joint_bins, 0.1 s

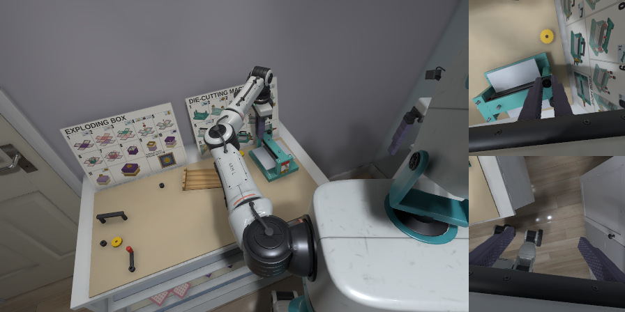R joints 123 51 -96 112 -63 101 -119, 380 -221 256, 0 0 -100, 2 -100 0, 128. L joints 89 24 -77 52 81 -99 -46, 615 230 120, 0 0 -100, 96 29 0, 17. Torso joints 353. Base. Camera -136 272 784, 68 6 -73, 3 -100 -6

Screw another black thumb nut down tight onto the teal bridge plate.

128 128 128 128 128 128 128 255 128 128 128 128 128 128 86 0 128 128 128 128
